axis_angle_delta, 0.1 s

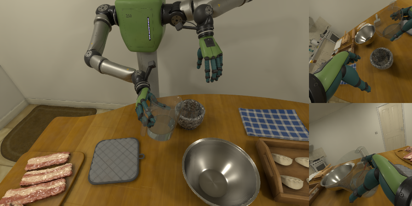R 690 235 159, 45 79 -42, 88 -33 34, 96, tips 15 -23 116, 20 107 124, 3 102 125, -13 99 121, -27 98 106. L 476 382 219, 1 0 -100, -92 -39 -1, 96, tips 15 9 124, 21 -103 125, 4 -102 125, -13 -103 122, -27 -101 104. Camera 1100 329 587, -73 -20 -66, -21 98 -7

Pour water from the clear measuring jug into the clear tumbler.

right position: -0.1 1.3 0.3; rotation: -0.55 -0.76 0.35 7.6; thumb: 0.2 3.0 0.9; index: 0.0 -1.9 0.5; middle: 0.0 -1.5 0.0; ring: 0.1 -0.7 0.1; little: 0.0 0.0 0.0
left position: -0.1 0.0 0.0; thumb: 0.0 -0.1 0.0; index: 0.0 0.0 0.0; middle: 0.0 -0.1 0.0; ring: 0.0 0.0 0.0; little: 0.0 -0.2 -0.1
